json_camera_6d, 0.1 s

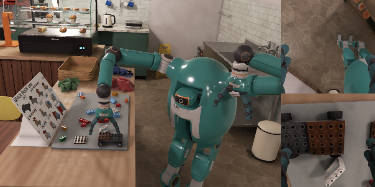R -193 202 1399, -4 91 40, -100 -2 -5, 126, tips 0 -74 146, 12 72 147, -12 72 147. L 376 67 1083, -5 92 39, -72 -31 62, 126, tips 0 75 145, 12 -74 147, -12 -74 147. Base. Camera 807, 5 -92 -39
{"right": {"position": [-0.193, 0.202, 1.399], "rotation": [0.041, 0.405, -0.914, -0.998, -0.021, -0.054], "gripper": 0.126, "thumb": [0.000, -0.074, 0.146], "index": [0.012, 0.072, 0.147], "middle": [-0.012, 0.072, 0.147]}, "left": {"position": [0.376, 0.067, 1.083], "rotation": [-0.691, 0.252, -0.678, -0.721, -0.305, 0.622], "gripper": 0.126, "thumb": [0.000, 0.075, 0.145], "index": [0.012, -0.074, 0.147], "middle": [-0.012, -0.074, 0.147]}, "base": [0.000, 0.000, 0.000]}

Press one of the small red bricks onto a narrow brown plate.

{"right": {"position": [-0.190, 0.186, 1.416], "rotation": [0.081, 0.405, -0.911, -0.996, -0.006, -0.091], "gripper": 0.107, "thumb": [0.000, -0.062, 0.146], "index": [0.012, 0.061, 0.147], "middle": [-0.012, 0.059, 0.146]}, "left": {"position": [0.376, 0.067, 1.082], "rotation": [-0.691, 0.253, -0.678, -0.721, -0.305, 0.622], "gripper": 0.126, "thumb": [0.000, 0.075, 0.145], "index": [0.012, -0.074, 0.147], "middle": [-0.012, -0.074, 0.147]}, "base": [0.000, 0.000, 0.000]}
